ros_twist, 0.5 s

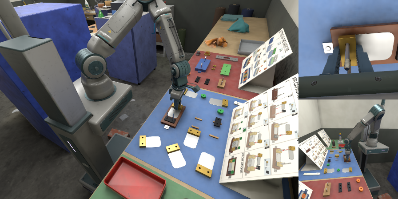R 208 -380 31, 0 -1 -100, -100 6 0, 28. Base. Camera -372 -514 588, 67 35 -66, 42 -90 -5

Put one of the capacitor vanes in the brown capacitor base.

twist: {linear: {x: 0.000, y: -0.001, z: 0.001}, angular: {x: 0.00, y: 0.00, z: 0.00}}
gripper: {position: 0.042}
cmd_vel: {linear: {x: 0.000, y: 0.000}, angular: {z: 0.000}}
